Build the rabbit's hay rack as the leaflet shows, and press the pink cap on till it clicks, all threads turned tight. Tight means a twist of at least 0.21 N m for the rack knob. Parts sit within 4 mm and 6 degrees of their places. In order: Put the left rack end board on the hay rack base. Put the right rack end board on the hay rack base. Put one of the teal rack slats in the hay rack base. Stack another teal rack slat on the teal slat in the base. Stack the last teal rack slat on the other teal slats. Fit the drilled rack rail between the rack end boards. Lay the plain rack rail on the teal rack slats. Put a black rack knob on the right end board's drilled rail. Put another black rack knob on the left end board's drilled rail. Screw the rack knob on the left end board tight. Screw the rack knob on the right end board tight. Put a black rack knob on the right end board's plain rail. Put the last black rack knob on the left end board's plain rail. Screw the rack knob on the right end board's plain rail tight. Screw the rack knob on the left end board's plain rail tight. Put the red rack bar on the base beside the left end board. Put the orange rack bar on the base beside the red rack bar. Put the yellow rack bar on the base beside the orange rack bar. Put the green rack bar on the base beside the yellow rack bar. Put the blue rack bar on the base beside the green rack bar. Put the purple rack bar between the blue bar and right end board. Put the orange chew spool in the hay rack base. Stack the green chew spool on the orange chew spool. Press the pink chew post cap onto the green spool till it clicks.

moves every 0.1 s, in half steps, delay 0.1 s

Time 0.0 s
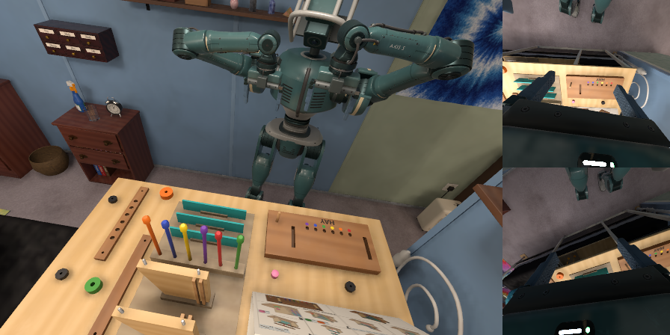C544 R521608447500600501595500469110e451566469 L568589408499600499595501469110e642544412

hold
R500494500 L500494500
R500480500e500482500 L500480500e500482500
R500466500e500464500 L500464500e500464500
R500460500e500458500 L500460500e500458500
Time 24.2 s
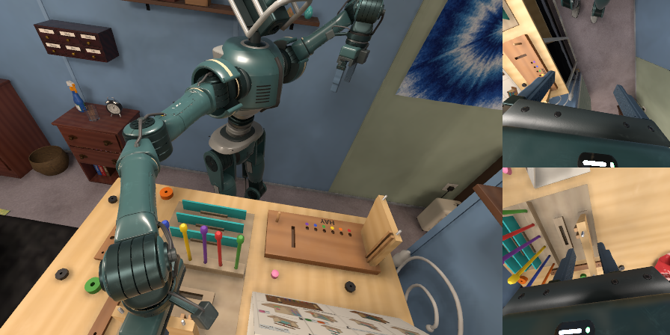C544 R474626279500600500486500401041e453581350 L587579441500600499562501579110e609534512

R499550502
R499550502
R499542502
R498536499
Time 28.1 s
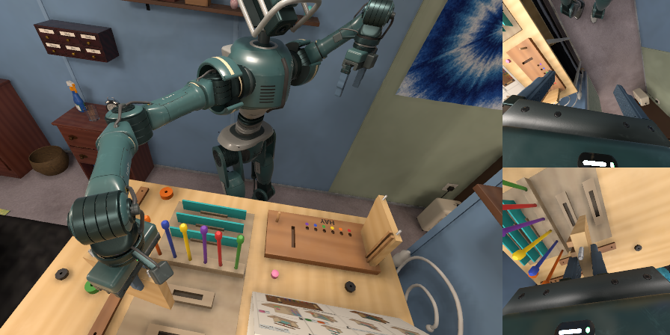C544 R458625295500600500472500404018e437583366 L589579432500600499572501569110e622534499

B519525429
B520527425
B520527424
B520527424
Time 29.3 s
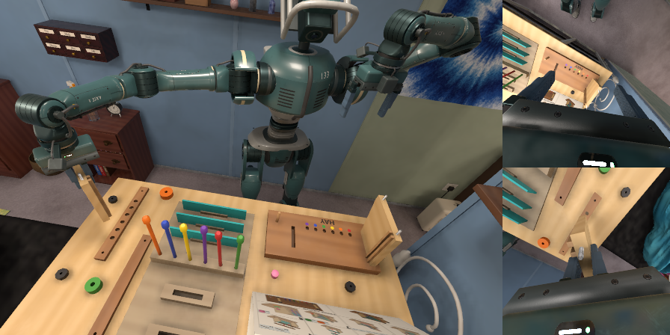C544 R401625356500600500422500438018e425583425 L588579392499600499599501515110e652534430

B502502492
hold
hold
hold
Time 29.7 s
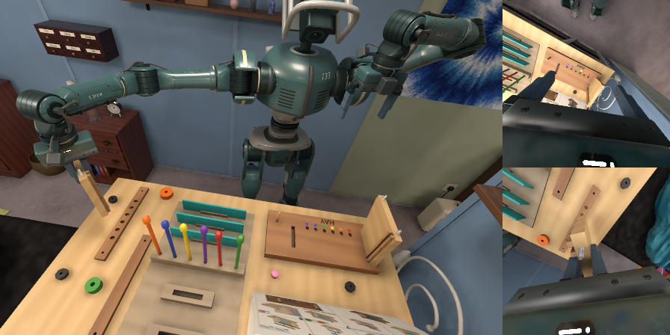C544 R399625359500600500420500440018e425583428 L587579390499600499599501512110e653534425

hold
hold
R512498497
R531496493
R559492490501504498500
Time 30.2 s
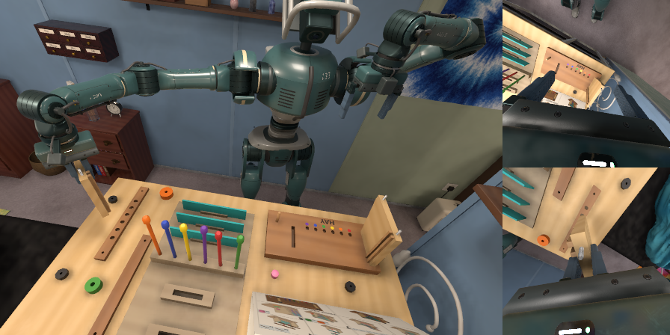C544 R400625359500600500420500440018e425583428 L587579390499600499599501512110e653534426

R582488486500508497500
R598486482499510494500
R604486480499510494500
R609486481501512496500
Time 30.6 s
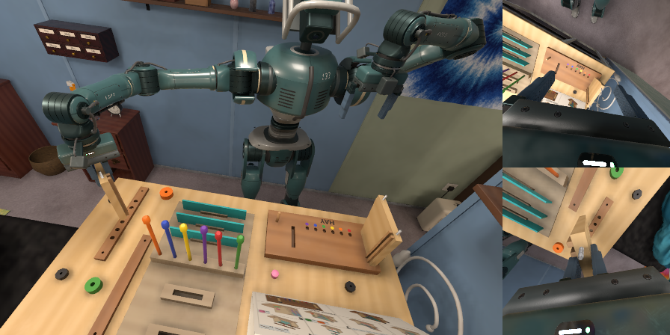C544 R417623356502600500417502444018e425583429 L587579390499600499599501512110e653534426

R609486481501514496500
R607484480499514494500
R609484481501514493500
R609484481502514494500e519490459
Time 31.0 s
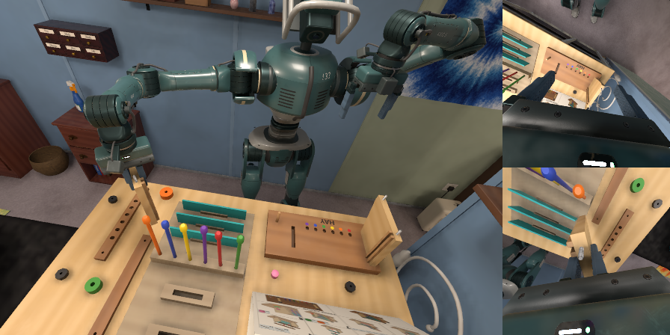C544 R441620352505600500412505452018e427583424 L587579390499600499599501512110e653534426

R609484481502514497500e523486454
R606484481502516497500e526486454
R609484481502518497500
R608484483502518497500
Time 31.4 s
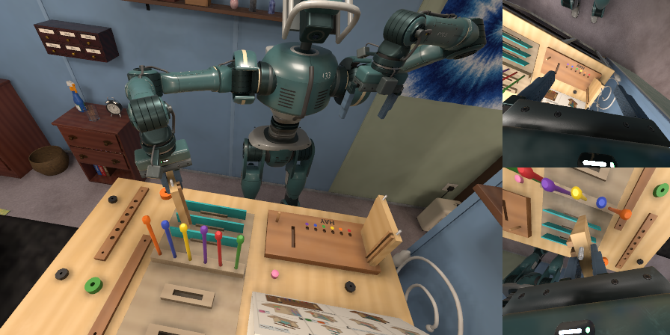C544 R465617348509600500407508463018e432580414 L587579390499600499599501512110e653534426

R608486483501518498500
R606490484503518500500
R608490485506518499500
R606494484504520501500
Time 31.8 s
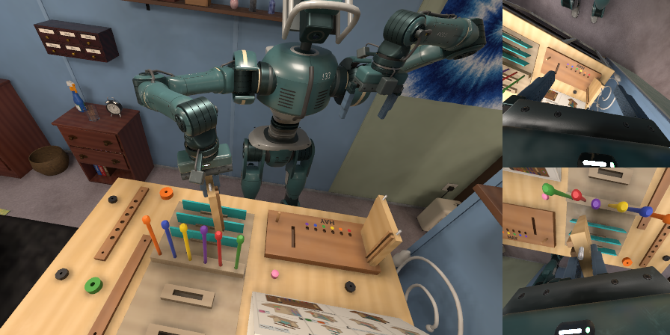C544 R489615344510600501403509476018e441578402 L587579390499600499599501512110e653534426

R606498484503520502500e565482447
R607504487505520504500
R609508491505520504500
R605518496505520504500
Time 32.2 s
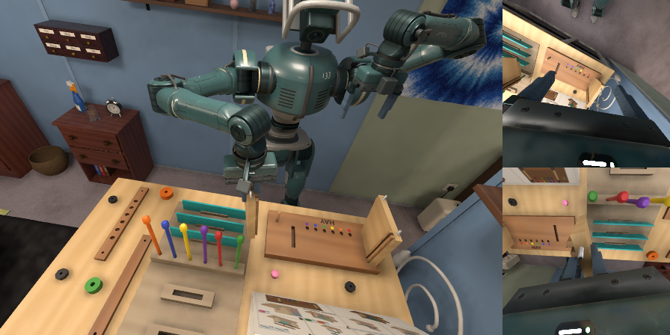C544 R513615340508600503401508492018e456575389 L587579390500600499599501512110e653533426

R604528497505520504500
R596540501505518507500
R590552505505516507500
R579558509503510505500
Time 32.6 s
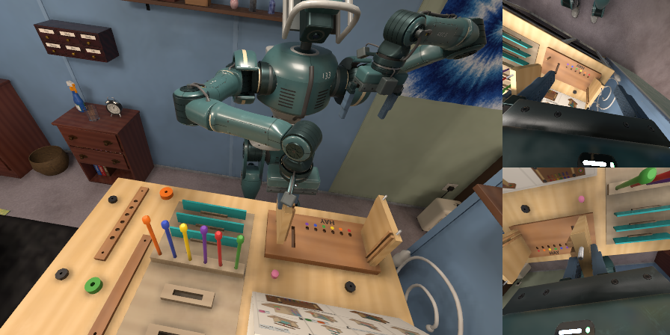C544 R536621340504600506400504507018e474576380 L587579390500600499599501512110e653534426

R564558512502504504500
R543544511
R525528507
R510510503
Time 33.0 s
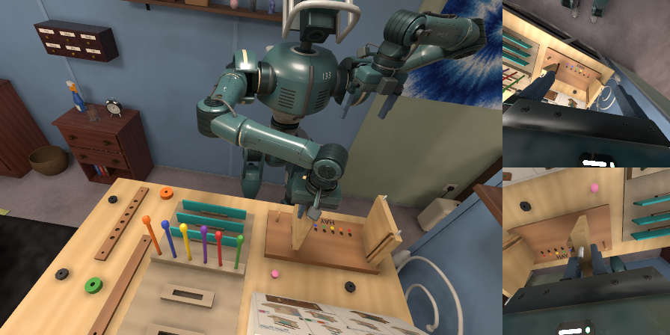C544 R551633342501600508401500512018e486581377 L587579390499600499599501512110e653534426

hold
R500498500
hold
hold
R495506506
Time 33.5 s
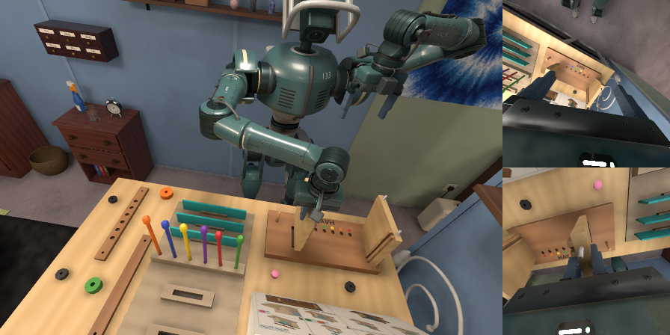C544 R552635343501600507401500512018e487582377 L587579390499600499599501512110e653534426

R494514511
R495520509
R498520506
R500514500500500500500
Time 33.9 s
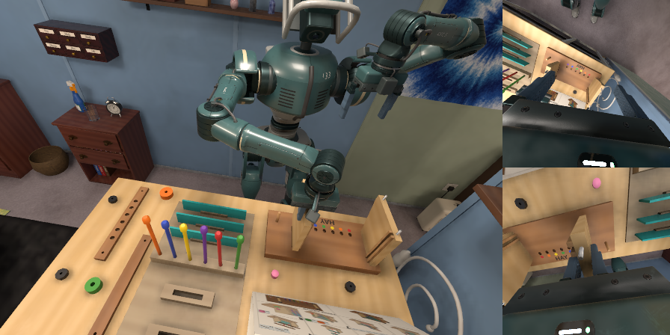C544 R551638344501600507401501512018e485583377 L587579390499600499599501512110e653534426

R499506494497500500500
R500502500494500501500
R501502508490500503500
R503504510490500503500
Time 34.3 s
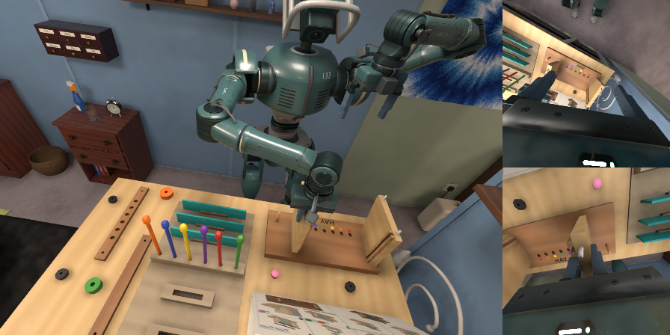C544 R551640345501600505401500512018e485584377 L587579390499600499599501512110e653534426

R502506507494500501500
R500504503497500500500
hold
hold
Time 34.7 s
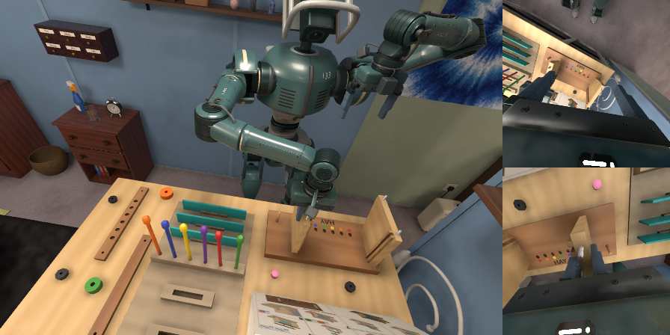C544 R552642346500600501401500512018e484584377 L587579390499600499599501512110e653534426

R500504500
R499510502
R499512502
R499510502
R502506501499500502500
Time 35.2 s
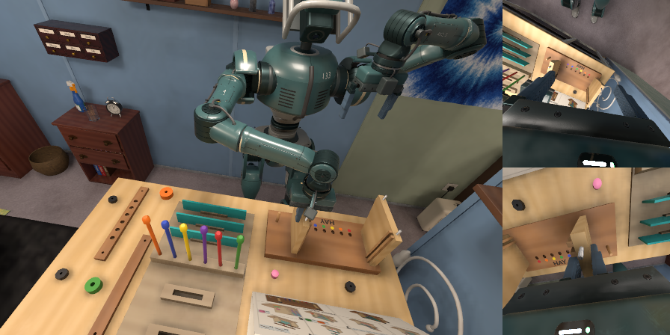C544 R551643346500600500401500512018e483585377 L587579390499600499599501512110e653534426

hold
R500502500
hold
R499504502500500500514
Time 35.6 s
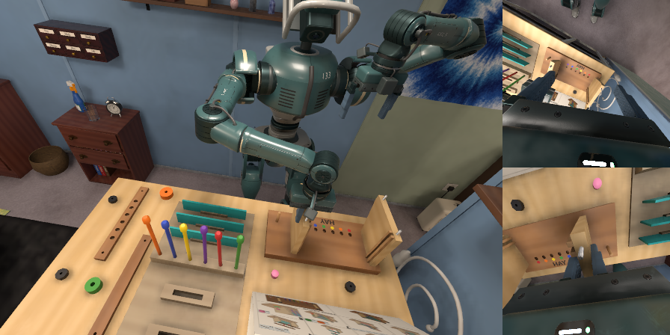C544 R552644346500600500401500512018e484585377 L587579390499600499599501512110e653534426

hold
R500502500
hold
R501496498
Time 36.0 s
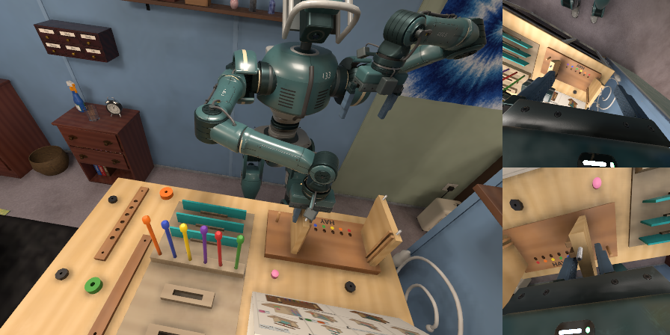C544 R551644346500600500401500512032e483585377 L587579390499600499599501512110e653534426

R500486500
R500472500
R500456500
R500446500
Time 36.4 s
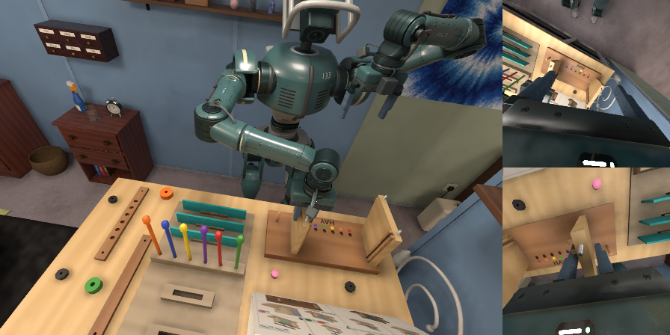C544 R552641346500600500401500512032e483584377 L587579390499600499599501512110e653534426

R493450502e495468503
R482460506498494499500
R462470513498474496500
R440482522495452493500
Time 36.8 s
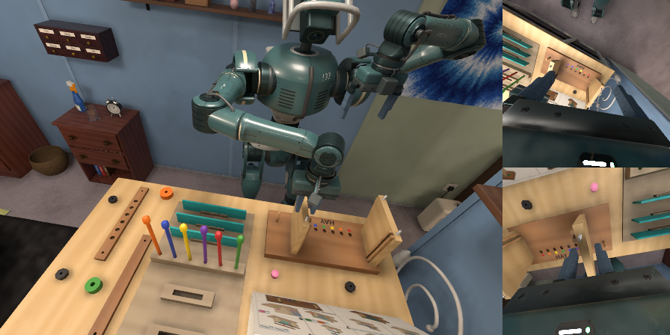C544 R550631347500600499401500510032e481578378 L587579390499600499599501512110e653534426

R419496528493438492500
R406510536492432491500
R404522539491428493500
R406530538492428494500
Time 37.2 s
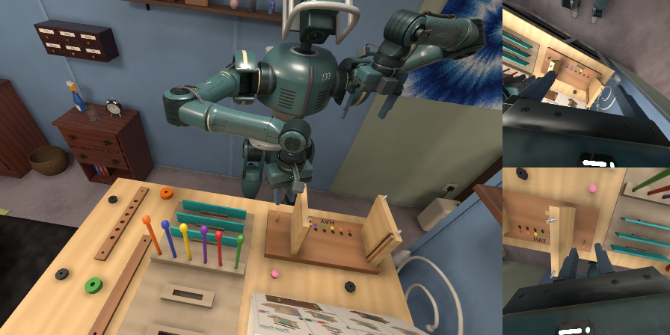C544 R536629352506600496404505473032e461579386 L587579390499600499599501512110e653534426

R408538540492428497500
R411544539492430497500
R412550538492430497500
R416554539493434499500
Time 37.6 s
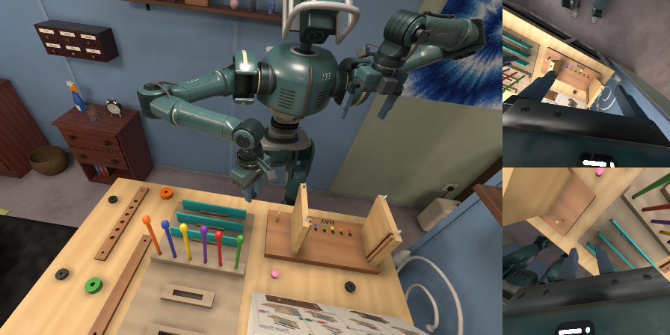C544 R512637362514599495438505422032e440586403 L587579390499600499599501512110e653534426

R422552535493442499500
R430548531494450501500
R450536522496466502500
R469522514497482500500
